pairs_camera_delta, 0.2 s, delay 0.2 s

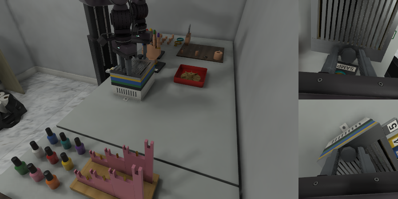R -102 -128 737, 0 79 61, -65 -46 60, 36. L -45 -221 857, 0 79 61, -97 -15 20, 36. Base. Camera 495, 0 -79 -61

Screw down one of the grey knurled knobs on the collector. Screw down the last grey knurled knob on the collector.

R: position x=-1 y=+0 z=+1 rotation rx=+0.1 ry=-22.1 rz=-17.2 grip=-36 | L: position x=+0 y=+0 z=+0 rotation rx=+0.1 ry=-22.1 rz=-17.3 grip=-36 | base forward=+0 left=+0 turn_left=+0.0
